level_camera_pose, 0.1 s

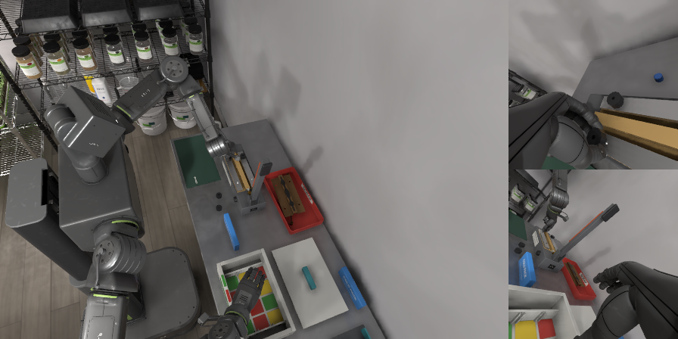R 41 937 266, 17 89 42, 34 -45 83, 81, tips 13 -11 103, 18 89 104, 3 89 105, -11 90 102, -24 88 86. L -35 1035 823, 0 100 0, -29 0 -96, 16, tips 13 -25 104, 20 -53 105, 5 -54 105, -9 -35 47, -18 -35 43. Base. Camera 1978, 5 80 59, 100 -7 0
R510734317517589542534455583081t500500500i500500500m500500500r500500500l500500500 L491759456500600500471500404016t500500500i500500500m500500500r500500500l500500500 B500500500

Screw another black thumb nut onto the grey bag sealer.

L491760456500600500471500404001t502480493i498510496m500511495
